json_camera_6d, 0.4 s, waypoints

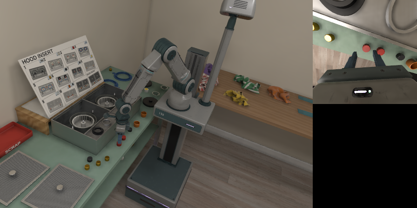R -205 194 1337, -16 82 55, 0 -56 83, 48. Base. Camera 1834, 16 -82 -56
{"arm": {"position": [-0.205, 0.194, 1.337], "rotation": [-0.988, -0.129, -0.088, -0.001, -0.559, 0.829], "gripper": 0.048}, "base": [0.000, 0.000, 0.000]}

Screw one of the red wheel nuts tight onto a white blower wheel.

{"arm": {"position": [-0.214, 0.217, 1.360], "rotation": [-0.911, -0.337, 0.239, 0.382, -0.465, 0.799], "gripper": 0.048}, "base": [0.000, 0.000, 0.000]}
